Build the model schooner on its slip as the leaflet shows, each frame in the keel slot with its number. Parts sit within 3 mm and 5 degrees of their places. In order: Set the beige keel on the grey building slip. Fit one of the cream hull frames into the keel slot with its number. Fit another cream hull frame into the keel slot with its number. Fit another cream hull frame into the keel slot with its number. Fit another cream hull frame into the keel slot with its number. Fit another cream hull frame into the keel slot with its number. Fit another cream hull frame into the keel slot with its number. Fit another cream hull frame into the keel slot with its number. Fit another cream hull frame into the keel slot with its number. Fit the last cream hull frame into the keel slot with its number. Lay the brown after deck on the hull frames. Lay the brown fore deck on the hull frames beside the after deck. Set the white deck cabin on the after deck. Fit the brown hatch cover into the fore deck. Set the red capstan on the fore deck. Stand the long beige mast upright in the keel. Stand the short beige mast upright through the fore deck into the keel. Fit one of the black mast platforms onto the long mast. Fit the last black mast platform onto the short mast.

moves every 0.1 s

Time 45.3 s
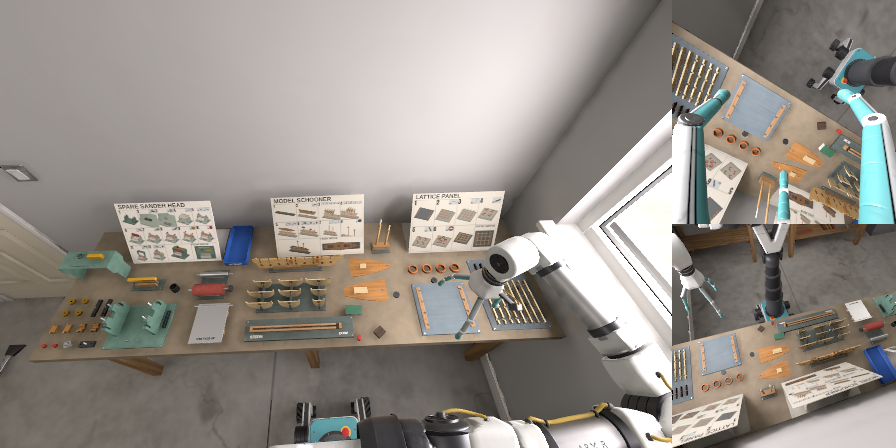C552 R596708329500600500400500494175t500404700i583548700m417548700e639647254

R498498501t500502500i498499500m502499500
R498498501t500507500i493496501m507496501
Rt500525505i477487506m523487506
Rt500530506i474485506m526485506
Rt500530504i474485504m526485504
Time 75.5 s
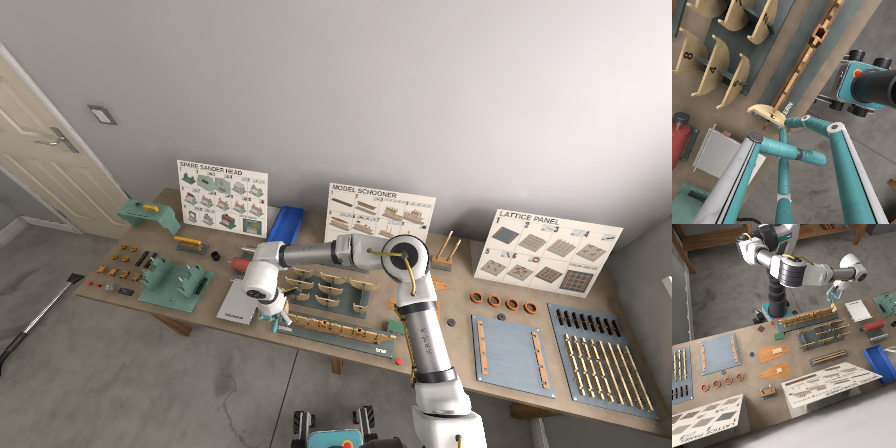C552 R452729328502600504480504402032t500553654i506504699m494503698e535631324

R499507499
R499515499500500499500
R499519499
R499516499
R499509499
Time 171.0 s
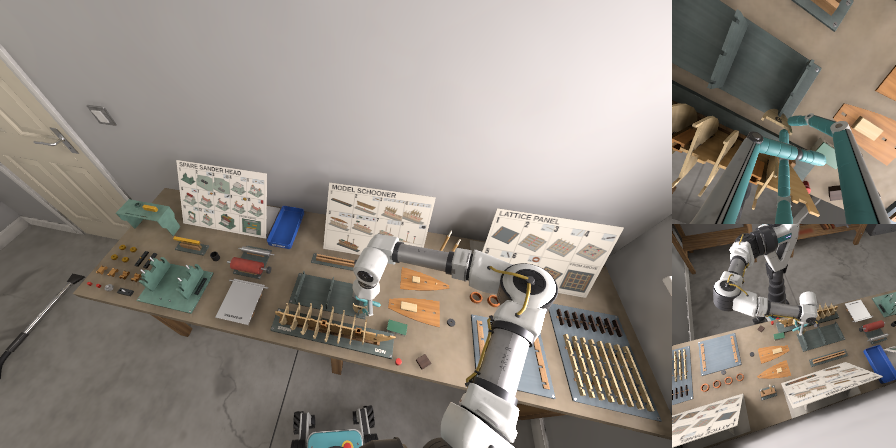C552 R520741343500600501598500479040t500553654i511507699m489506700e599641311

hold
hold
hold
Ri493496497m508496497
R499499499
Ri493496498m507496498
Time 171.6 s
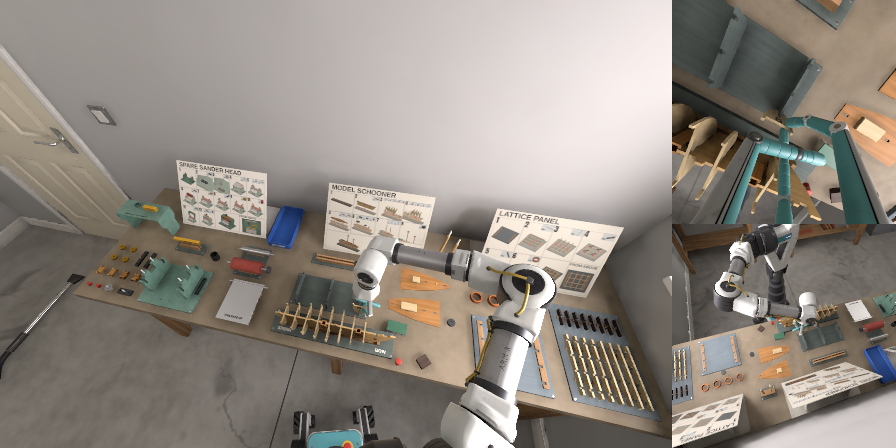C552 R520741343500600501598500479033t500553654i508504698m493504698e599642311

Ri494497499m507496498
Ri493498498m508496497
Ri492498497m509497497
Ri491499497m509498497
Ri490499497m510499497
Ri490500497
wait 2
R499487499
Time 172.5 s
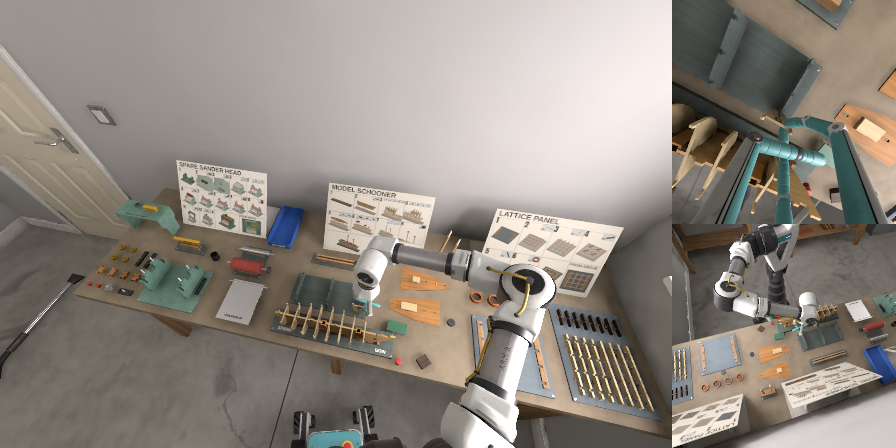C552 R520741343500600501598500479032t500553654i506504698m494503698e599642311

R499474499
R499458499e504481492
R499451498500501500500e503477491
R499450499500507500500
R499456498500514500500
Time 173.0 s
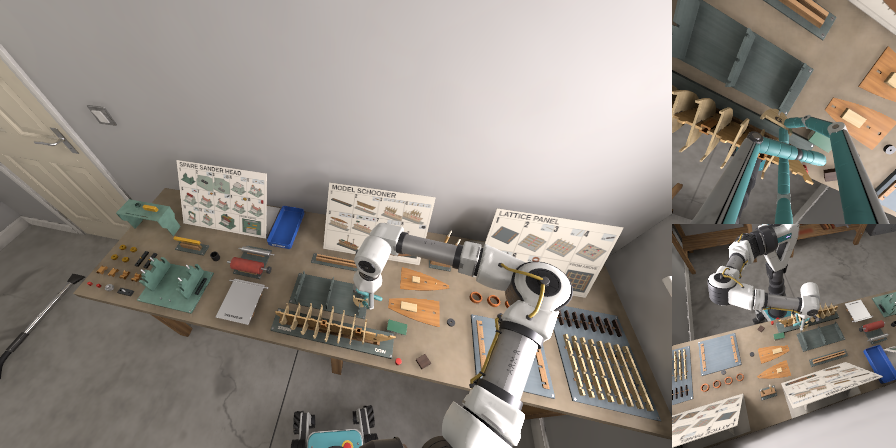C552 R520724343500600501597501475032t500553654i506503698m494503698e600634309

R500465497500520500500
R501473495500523500500
R501480492500524500500
R502484489501524501500
R503488486501524501500
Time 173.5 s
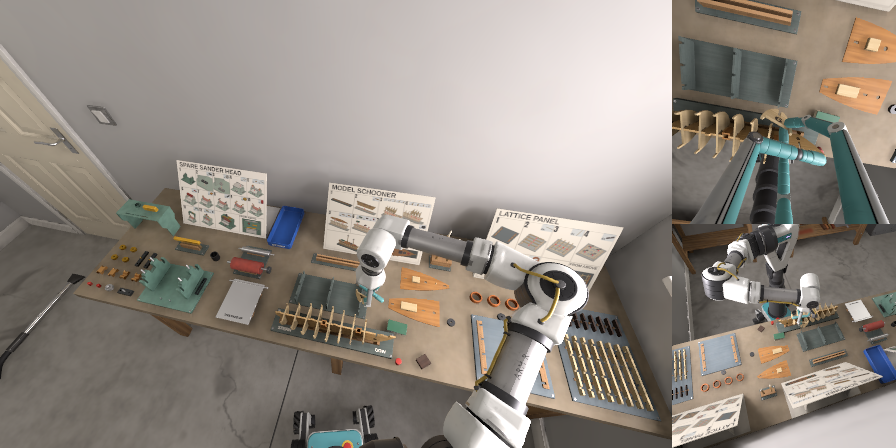C552 R521715340499600502583501445032t500553654i506504698m494503698e602629305

R504491483501525500500e510492489
R505493480500525500500e510491488
R505496478500525500500
R506498477500524500500
R506499476500524500500
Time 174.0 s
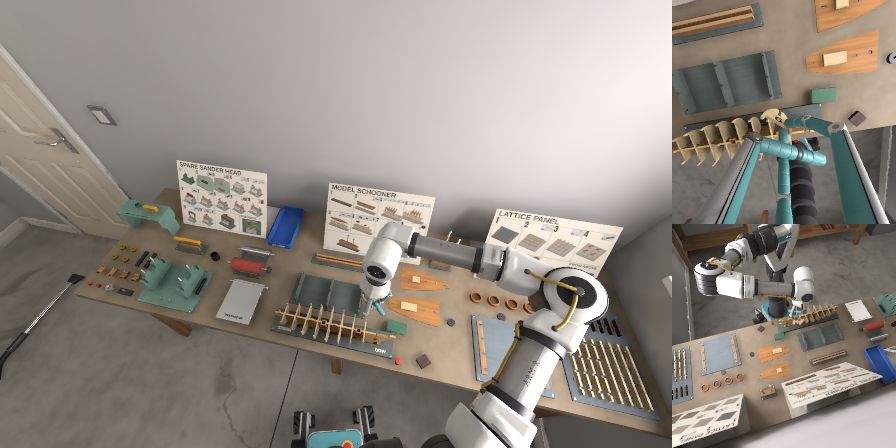C552 R524713332500600503558503419032t500553654i506504698m494503698e606626301

R507499476501524501500
R506499475501525501500
R506499475500525500500
R506498476500525500500
R506499476500524500500
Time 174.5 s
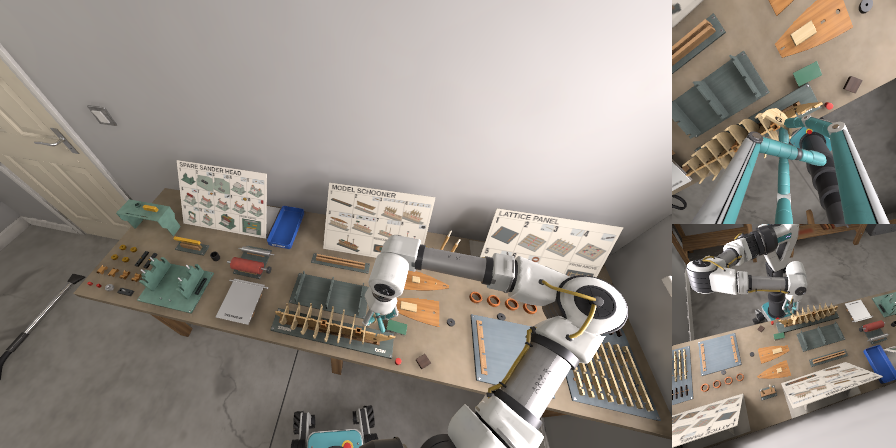C552 R527713323500600504525504403032t500553654i506504698m494503698e610625296

R506499476500524500500e513496486
R506502479501524500500
R504505482501525500500
R502511487501525500500
R501514491500523501500
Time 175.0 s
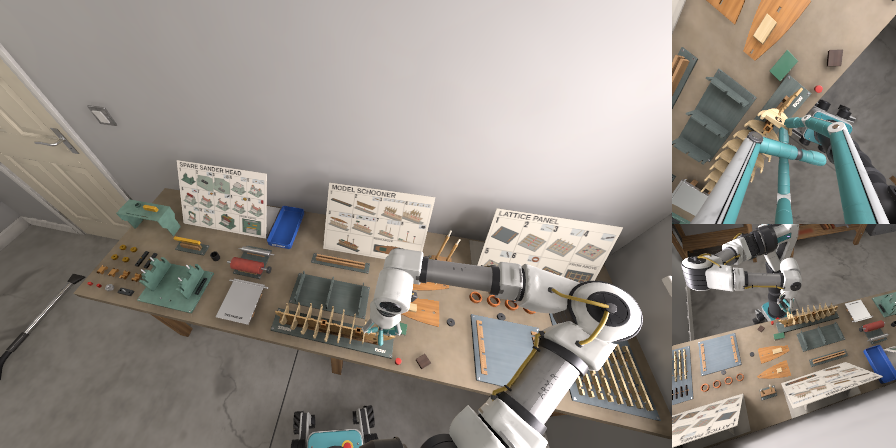C552 R529715315501600505490505401032t500553654i506504698m494503698e612624293

R500511495500516501500
R500506497
R499501498500503500500
hold
hold
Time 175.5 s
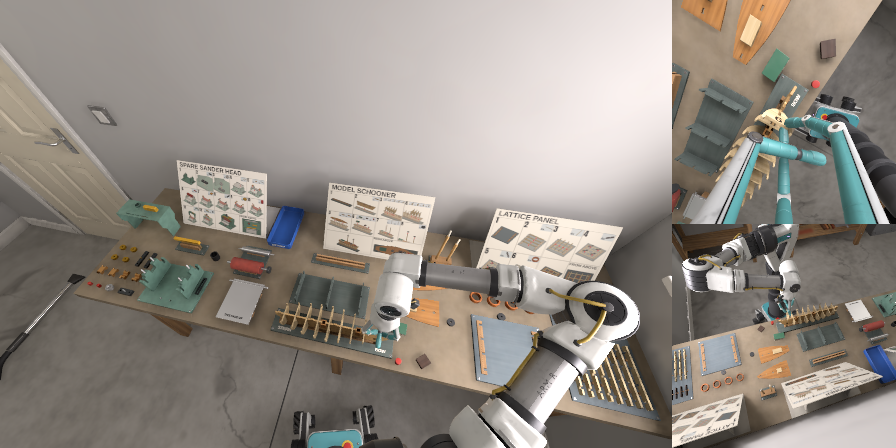C552 R529718315501600505479505402032t500553654i506504698m494503698e613625293

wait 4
R499501499500499500500
R498503498500498499500
R498507498
R498511498
R499517498
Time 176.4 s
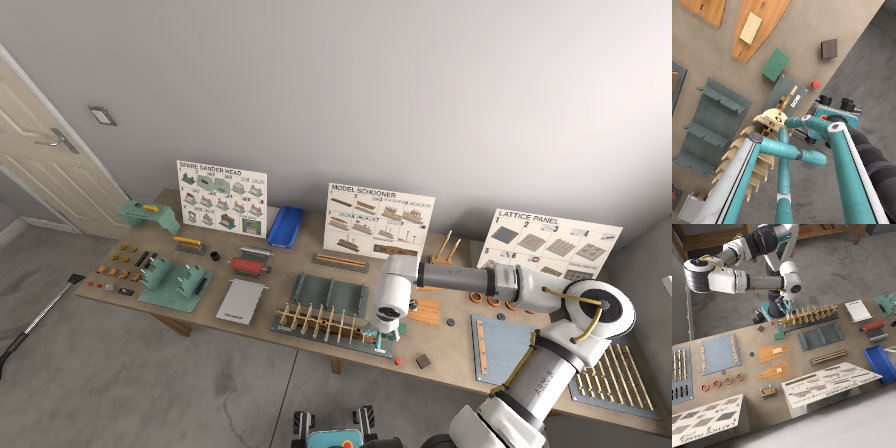C552 R529720314502600505481505402032t500553654i506504698m494503698e612625295

R499521499e501508504
R499519499e502507503
R499515499e501505502
R499510499
R499508499
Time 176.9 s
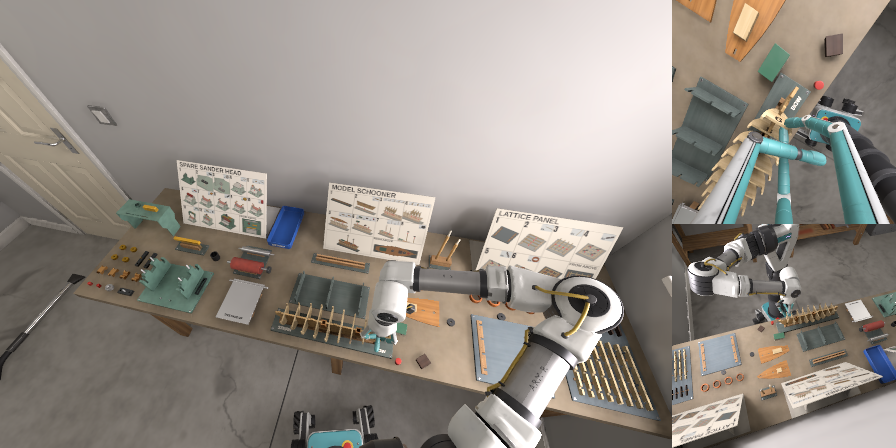C552 R529728314502600504481505402032t500553654i506504698m494503698e611627297

hold
R499502499
hold
hold
hold
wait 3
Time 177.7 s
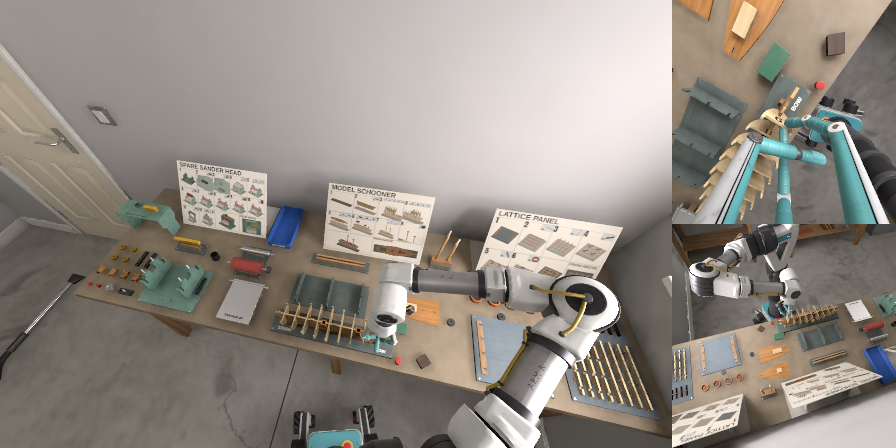C552 R529729314502600505481505402032t500553654i506504698m494503698e610628297

R499507499
R499514499
R499518499500499500500
R499515500
R499509499
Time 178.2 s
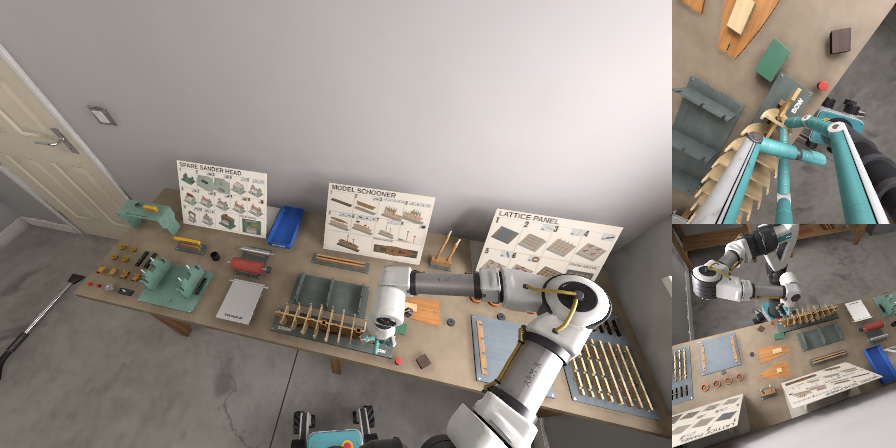C552 R529735314502600504482505402032t500553654i506504698m494503698e610630299

hold
hold
hold
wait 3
Ri504502499m497502499
Ri503502499
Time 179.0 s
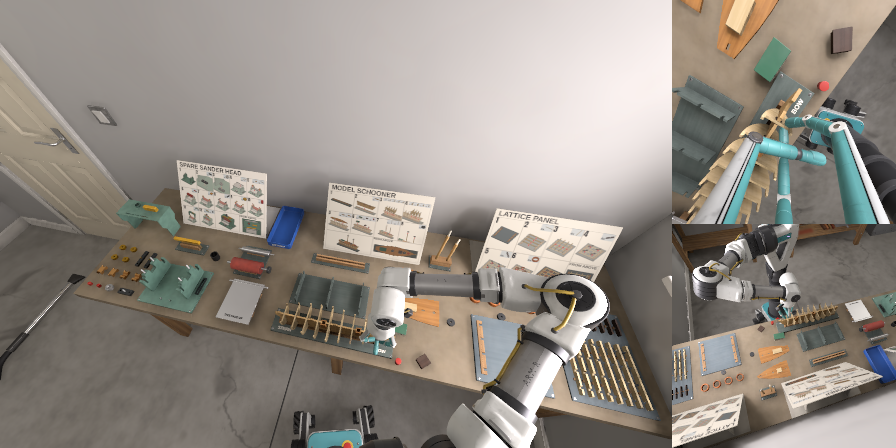C552 R529735314501600505482505402034t500553654i508504697m493504698e610631300

Ri503502499m497502499
Ri503502501m495503501
Ri502501502m497502502
Ri500500502
Ri500500501
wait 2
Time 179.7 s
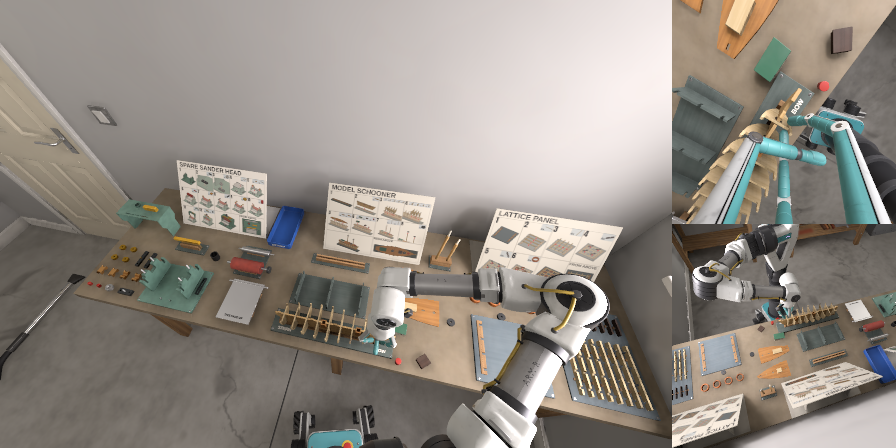C552 R529735314501600505482505402040t500553654i511506699m488507699e610631299

R499476499t500437544i501501500
R499455500t500440542i506503501m495503501
R503449503500495500500t500441527i510506500m490506500e513483478
R508461508500490499500t500467506i511507500m488507500e515490480
R514481514499483499500t500481503
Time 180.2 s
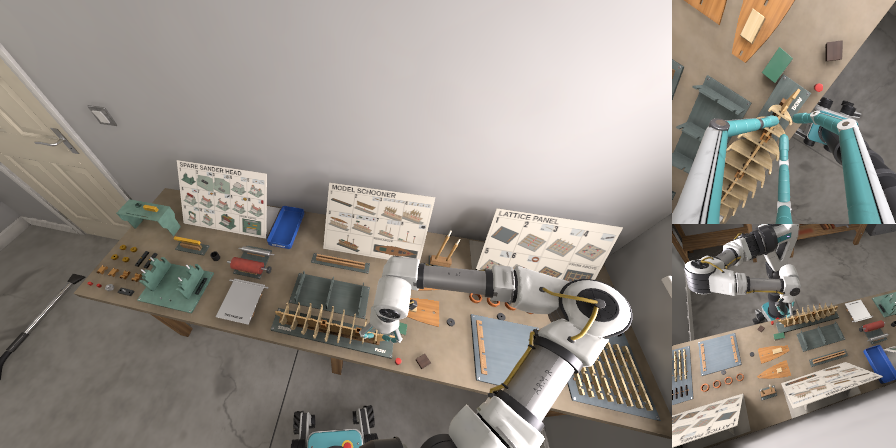C552 R530722316501600505486505401033t500479699i521512699m479512699e613626294

R517497519499479499500i504502500
R520507521499477499500
R521511521500476500500
R521512521500475500500
R521512521500475499500
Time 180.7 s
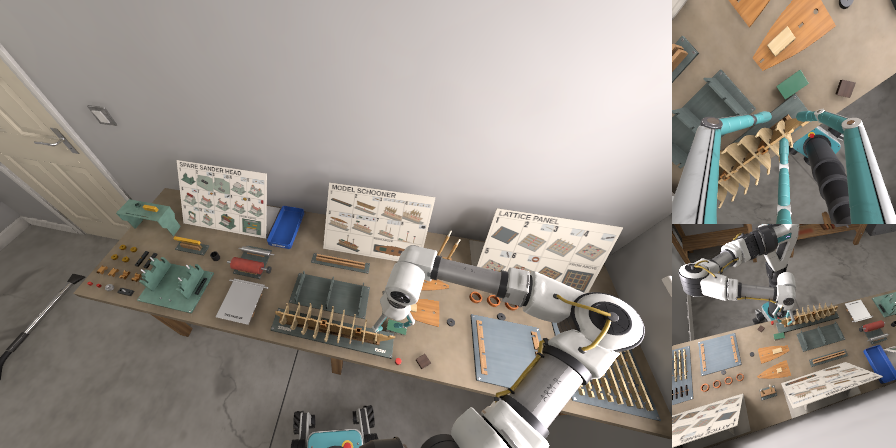C552 R539724324500600504519504402044t500471700i525514699m475514699e619632290

R521511522500475499500e510513492
R520511522500476499500e508510493
R520511522500476499500
R521511521500475499500
R521511522500475499500
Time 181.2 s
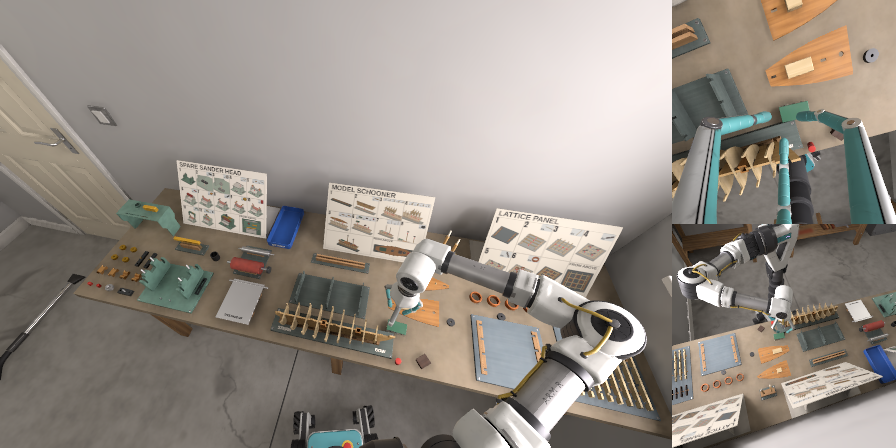C552 R548729334500600503552502415044t500471700i525514699m475514699e622636288

R521511522500475500500
R521511522500476500500
R521511521500476499500
R520512521500475499500
R519512520500475499500e500505501
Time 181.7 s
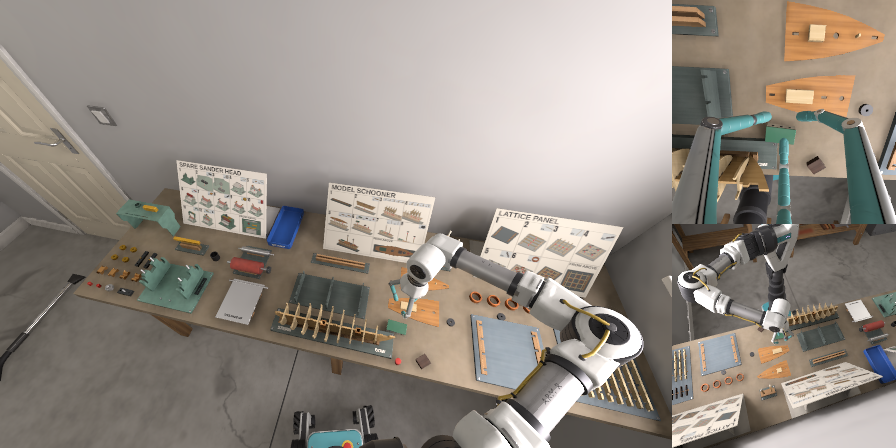C552 R557734343500600502579502439044t500471700i525514699m475514699e623641287

R517515518499475499500e500505502
R514517514500475499500
R509522510500476499500
R506524506500477500500
R502518503500484500500
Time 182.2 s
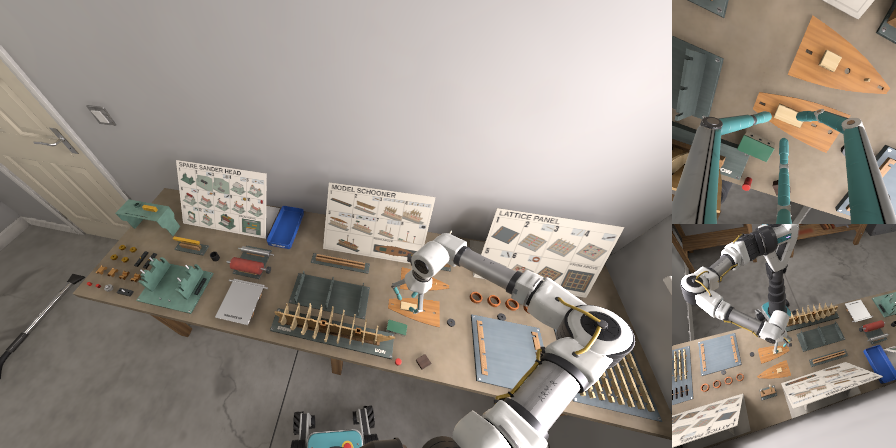C552 R562742349500600501596500471044t500471700i525514699m475514699e623643288

R500509501500491500500
hold
hold
hold
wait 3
R499510499
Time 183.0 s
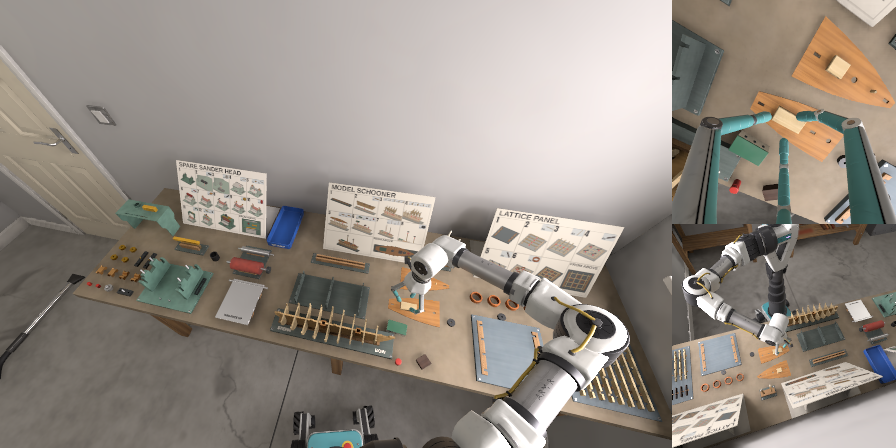C552 R563744349500600501598500478044t500471700i525514699m475514699e622644289

R499522499
R499527499
R499524499e501519502
R499514499
hold
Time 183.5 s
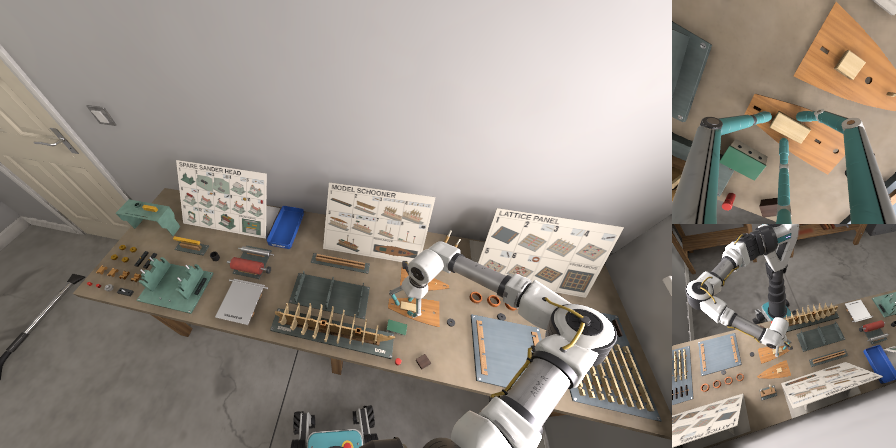C552 R563754350500600500598500478044t500471700i525514699m475514699e622650291

hold
hold
hold
Rt500506500i495497500m505497500
Ri492495500m509495500
Rt500506500i496498500m504498500
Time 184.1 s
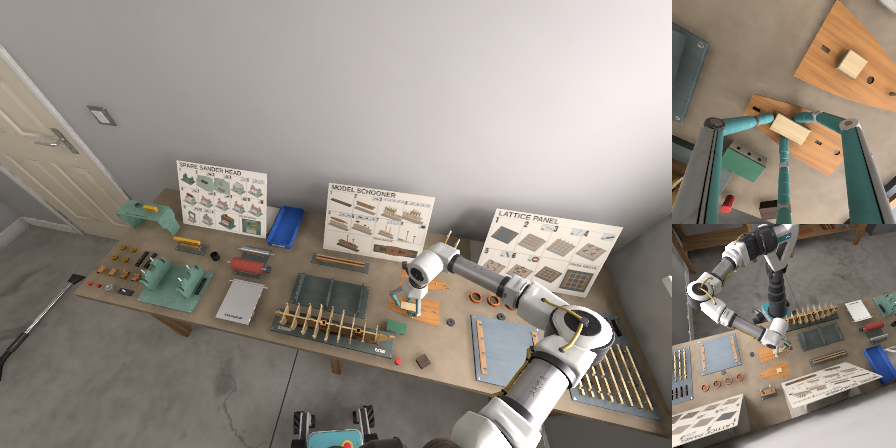C552 R563755350500600501598500478035t500476700i520511699m479512699e622651291

Rt500505500i496498500m499500500
Rt500504499i495498499m505497499
Rt500507498i490494497m511493497
Rt500510496i486492495m517491495
Ri486493495m515493495
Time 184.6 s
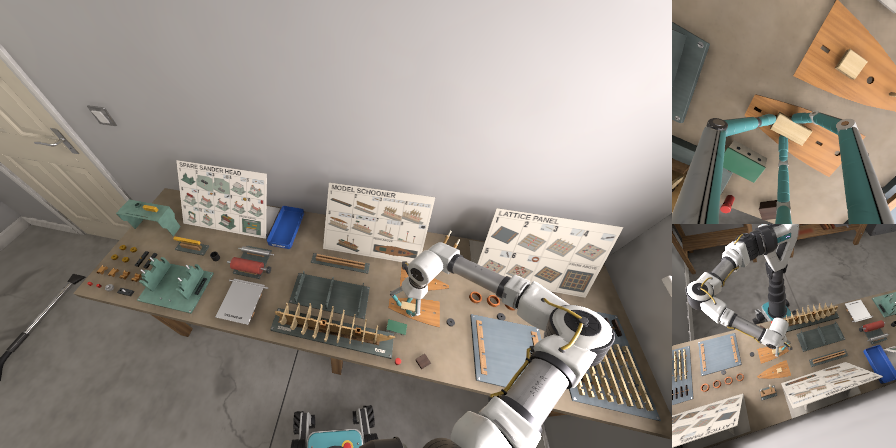C552 R563755350500600500598500478029t500480699i518510699m480510699e622651291

hold
hold
R499487499m514495496
R499473499t500508498i485495495
R497455498
R492444497m515494495
